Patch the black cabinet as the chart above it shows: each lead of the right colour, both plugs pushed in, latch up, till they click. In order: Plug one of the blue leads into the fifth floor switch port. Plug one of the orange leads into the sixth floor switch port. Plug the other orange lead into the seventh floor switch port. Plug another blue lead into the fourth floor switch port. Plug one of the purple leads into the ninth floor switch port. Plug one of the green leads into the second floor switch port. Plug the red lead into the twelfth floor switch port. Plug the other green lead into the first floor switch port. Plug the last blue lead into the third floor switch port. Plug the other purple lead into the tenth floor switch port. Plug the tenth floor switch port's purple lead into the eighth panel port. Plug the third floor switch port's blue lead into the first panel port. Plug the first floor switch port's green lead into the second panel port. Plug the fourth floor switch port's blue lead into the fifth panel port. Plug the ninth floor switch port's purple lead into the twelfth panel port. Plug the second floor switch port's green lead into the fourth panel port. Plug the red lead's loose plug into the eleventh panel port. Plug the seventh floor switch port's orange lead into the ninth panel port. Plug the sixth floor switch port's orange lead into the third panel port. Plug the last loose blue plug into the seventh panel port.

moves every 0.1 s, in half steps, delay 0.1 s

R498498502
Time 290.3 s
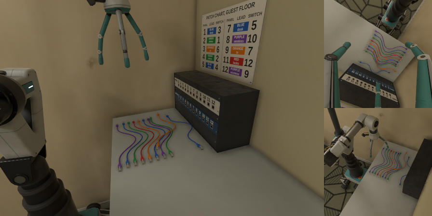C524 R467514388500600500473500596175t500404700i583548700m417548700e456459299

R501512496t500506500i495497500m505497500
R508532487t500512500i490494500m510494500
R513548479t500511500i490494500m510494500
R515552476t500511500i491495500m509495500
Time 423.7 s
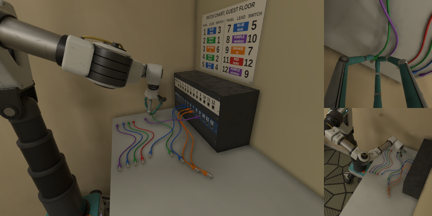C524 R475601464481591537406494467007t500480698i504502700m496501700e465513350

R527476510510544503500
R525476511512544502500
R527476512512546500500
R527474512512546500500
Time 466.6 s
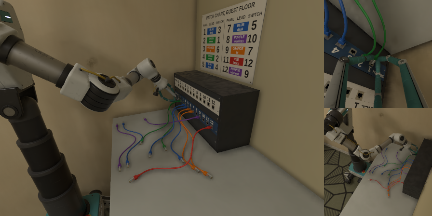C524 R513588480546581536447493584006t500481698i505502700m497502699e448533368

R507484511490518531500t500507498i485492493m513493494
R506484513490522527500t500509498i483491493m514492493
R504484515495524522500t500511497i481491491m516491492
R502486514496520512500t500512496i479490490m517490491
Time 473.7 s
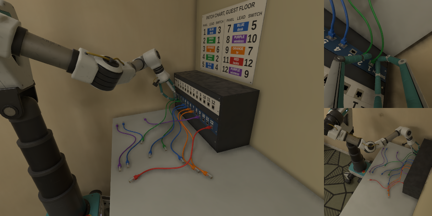C524 R513586480538591518458500591016t500470697i505502700m494503700e448523383

Rt500506504
Rt500507504
Rt500503501
Rt500498499
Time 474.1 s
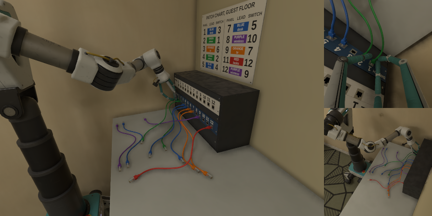C524 R513586480538591518458500591013t500476702i506503700m494503700e448523383

Rt500496498
Rt500497499
hold
Rt500499500
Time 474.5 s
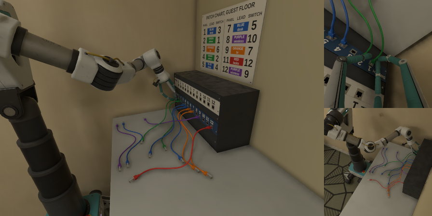C524 R513586480538591518458500591015t500472700i506503700m494503700e448523383

R490488501
R478470499
R460458495500496500500
R443454487500488500500
R430466481500476500500
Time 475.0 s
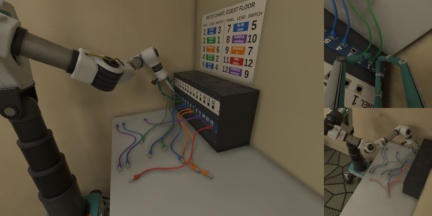C524 R509581480538591519457500590016t500471700i506503700m494503700e449524380

R424486476500466502500
R423504474500458502500
R425512472500456502500
R425514474500454502500
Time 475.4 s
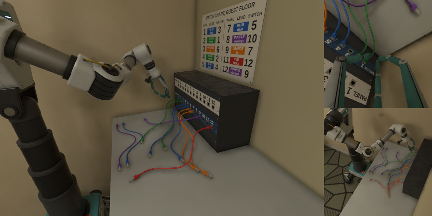C524 R496579476533591526440499580016t500471700i506503700m494504700e450530368

R425512474500454502500
R425512474500454502500
R427514474500454502500
R427514474500454502500
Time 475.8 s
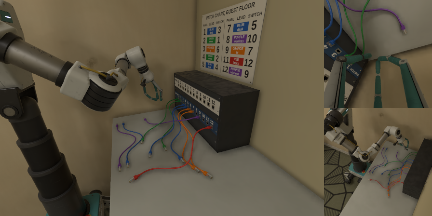C524 R485581472526591533423499563016t500471700i506503700m494504700e451533360

R427514474500454502500
R426514476500454502500
R426514476500454502500
R428514477500454502500
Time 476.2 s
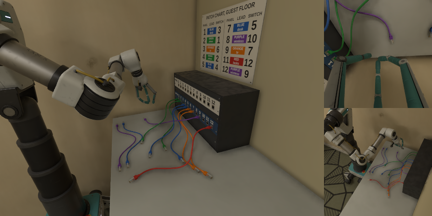C524 R470584467514591539407498537016t500471700i506503700m494504700e451534349

R428512477499454504500
R426512478499452504500
R426514478500452502500
R426514478500454502500
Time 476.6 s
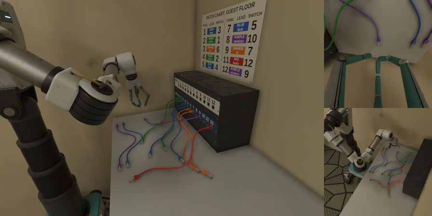C524 R459587464503591541401497514016t500471700i506503700m494504700e452534344

R428514478498454502500
R428512478498454502500
R430512481498454502500
R428514478500454502500
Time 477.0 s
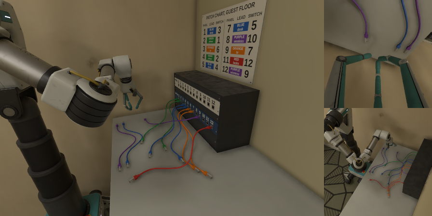C524 R445589459490591540402496483016t500471700i506503700m494504700e453533340

R428514480500454502500
R434512481500458502500
R445510487498466502500
R463506491498478502500
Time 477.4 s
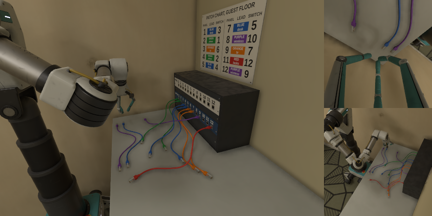C524 R433592455479591535409496458016t500471700i506503700m494504700e454532339

R478502497498488500500
R490500499
R496498501500498500500
hold
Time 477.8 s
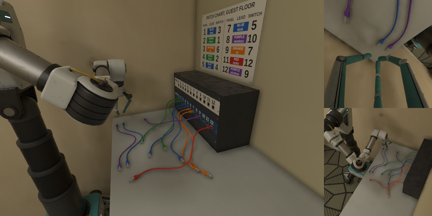C524 R429593454477591533413495452016t500471700i506503700m494504700e454532339

hold
R503512490
R509526481
R514544472
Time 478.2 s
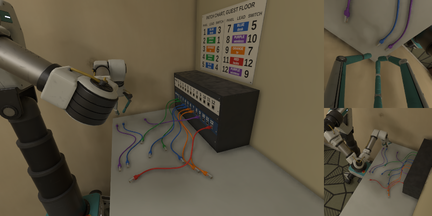C524 R429593454476591533413495451016t500471700i506503700m494504700e454532339

R516552472
R511552477498502500500
R506544487
R501526494
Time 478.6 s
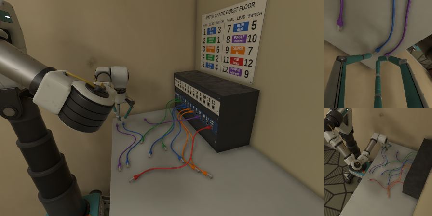C524 R432602449476591533412494452016t500471700i506503700m494504700e452534334

R498512498500500500500
hold
hold
hold
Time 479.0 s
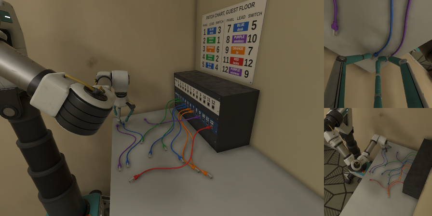C524 R432605448476591533412494452016t500471700i506503700m494504700e451535333

R498506502
R498514502
R498518502
R497516504
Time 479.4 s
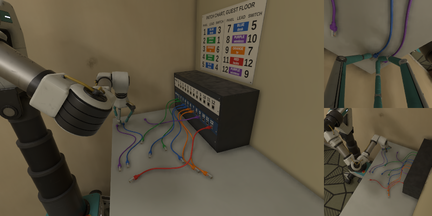C524 R432606448476591533412494452016t500471700i506503700m494504700e451535333

R498510502
R498506502
hold
hold
Rt500505500i496498500m504498500
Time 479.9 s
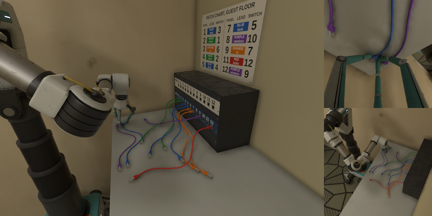C524 R432608449476591533412495452015t500471700i506503699m494504700e450536333

hold
Rt500505500
Rt500505500
Rt500505500
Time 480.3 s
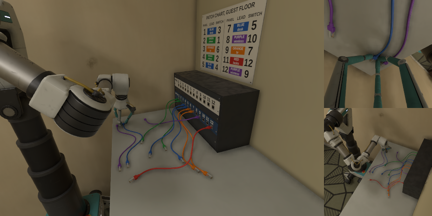C524 R432608449476591533412495452010t500477700i504502700m494502701e450536333

Rt500505498i492496497m509496496
Rt500509497i486492494m516492493
Rt500513495i480489490m521489490
hold
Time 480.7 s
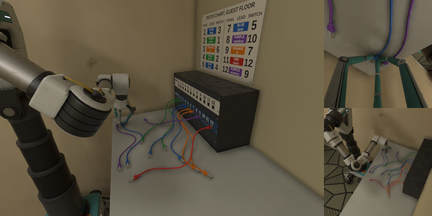C524 R432608448476591533412494452007t500479699i503502700m496501700e450536333

Rt500513496
Rt500508499i486492494m515493494
Rt500509498i484491493m517492493
R498496502t500512497i481490491m520490491
